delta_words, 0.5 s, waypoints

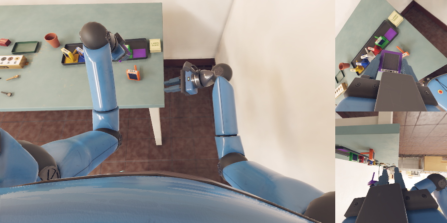R 0 610 426, -85 51 11, 0 22 -98, 20. L -190 522 542, 5 80 59, 62 44 -65, 59. Camera 733, 0 89 45, 100 0 0

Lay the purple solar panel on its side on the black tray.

R right 23 near 9 tipaway 1 tipright 1 L right 8 down 5 away 37 tipnear 4 cw 13 tipleft 17 close 11
